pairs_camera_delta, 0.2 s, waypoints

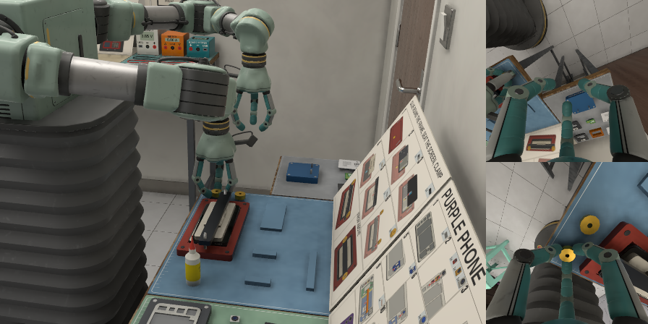R -63 68 1270, -2 92 39, -14 39 -91, 20, tips 0 -18 146, 16 9 146, -15 9 146. L 24 -98 1371, -2 92 40, 9 -39 91, 42, tips 0 29 147, 25 -15 147, -25 -14 146. Base. Camera 583, 2 -92 -40

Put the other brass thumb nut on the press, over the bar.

R: position x=+0 y=-5 z=-6 rotation rx=+0.2 ry=-1.6 rz=-0.7 grip=-15 thumb thumb_x=+0 thumb_y=+7 thumb_z=-3 index index_x=-10 index_y=-5 index_z=-5 middle middle_x=+10 middle_y=-5 middle_z=-5 | L: position x=+0 y=+0 z=+0 rotation rx=+0.1 ry=+0.1 rz=+0.0 thumb thumb_x=+0 thumb_y=+0 thumb_z=+0 index index_x=+0 index_y=+0 index_z=+0 middle middle_x=+0 middle_y=+0 middle_z=+0 | base forward=+0 left=+0 turn_left=+0.0
